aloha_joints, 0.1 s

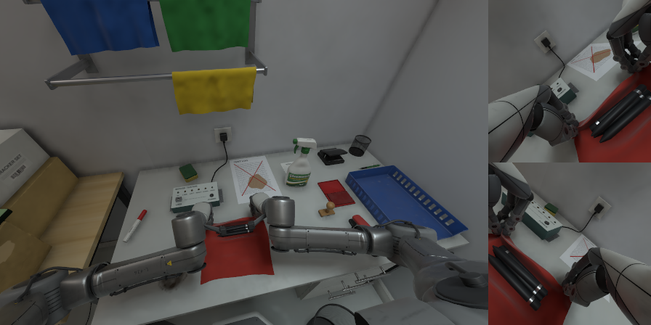R joints 24 45 -64 127 3 -79 71, 497 -141 770, 4 0 -100, 99 14 4, 0, tips 19 51 131, 24 60 135, 6 58 134, -11 54 132. L joints 33 34 -74 122 1 -87 79, 497 48 770, 4 -1 -100, -99 14 -4, 0, tips 17 -42 134, 25 -54 136, 8 -53 135, -11 -52 132. Torso joints 709. Base. Head -11 43. Camera 136 -17 1413, 72 -15 -68, -20 -98 0
[0.580, 0.586, -1.283, 2.137, 0.025, -1.516, 1.378, 0.00, 0.017, -0.042, 0.134, 0.025, -0.054, 0.136, 0.008, -0.053, 0.135, -0.011, -0.052, 0.132, 0.421, 0.778, -1.123, 2.223, 0.051, -1.376, 1.245, 0.00, 0.019, 0.051, 0.131, 0.024, 0.060, 0.135, 0.006, 0.058, 0.134, -0.011, 0.054, 0.132, 0.709, 0.000, 0.000, 0.000, -0.200, 0.749]

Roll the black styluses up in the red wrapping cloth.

[0.560, 0.591, -1.297, 2.171, -0.024, -1.534, 1.387, 0.00, 0.021, -0.073, 0.120, 0.021, -0.036, 0.128, 0.006, -0.044, 0.131, -0.011, -0.052, 0.132, 0.393, 0.786, -1.130, 2.258, -0.003, -1.385, 1.254, 0.00, 0.020, 0.070, 0.122, 0.022, 0.044, 0.128, 0.006, 0.052, 0.131, -0.011, 0.054, 0.132, 0.709, 0.000, 0.000, 0.000, -0.200, 0.749]
